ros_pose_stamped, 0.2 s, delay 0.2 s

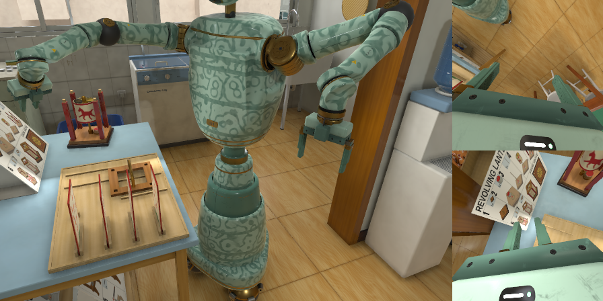R 637 -384 339, 2 -60 -80, -100 -3 -1, 29. L 239 485 290, 1 -1 -100, -1 100 -1, 110. Base. Camera 972 747 717, -68 -56 -48, -64 77 2
right_pose: {position: {x: 0.6374, y: -0.3843, z: 0.3388}, orientation: {x: 0.680, y: -0.661, z: 0.230, w: 0.219}}
right_gripper: {position: 0.0290}
left_pose: {position: {x: 0.2392, y: 0.4846, z: 0.2899}, orientation: {x: -0.005, y: 1.000, z: -0.006, w: 0.004}}
left_gripper: {position: 0.1100}
base: {forward: 0.0000, left: 0.0000, turn_left: 0.000}

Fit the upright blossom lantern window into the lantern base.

right_pose: {position: {x: 0.6101, y: -0.2975, z: 0.3319}, orientation: {x: 0.658, y: -0.707, z: 0.197, w: 0.167}}
right_gripper: {position: 0.0259}
left_pose: {position: {x: 0.2392, y: 0.4847, z: 0.2899}, orientation: {x: -0.005, y: 1.000, z: -0.006, w: 0.005}}
